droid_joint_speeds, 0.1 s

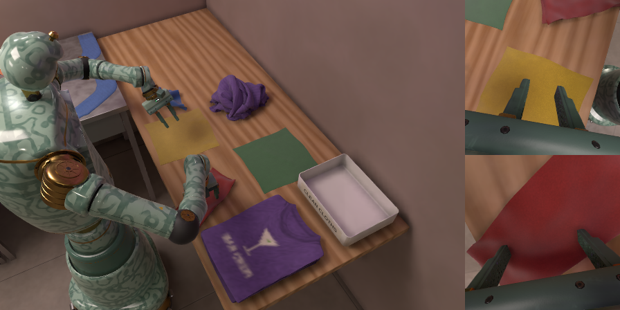R joints 67 40 -93 102 89 -89 2, 419 -181 814, 0 -1 -100, 100 0 0, 100. L joints 43 50 -50 121 86 -80 -6, 438 142 941, 27 -48 -84, -96 -14 -22, 38. Torso joints 358. Base. Camera 207 -928 1984, 27 59 -77, 89 -45 -3

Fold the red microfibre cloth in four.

[-0.02, 0.05, -0.02, 0.09, -0.01, -0.01, 0.33, 0.09, 0.00, 0.00, 0.00, 0.00, 0.00, 0.00, -0.01, 0.65, 0.000, 0.000, 0.000, 0.00]
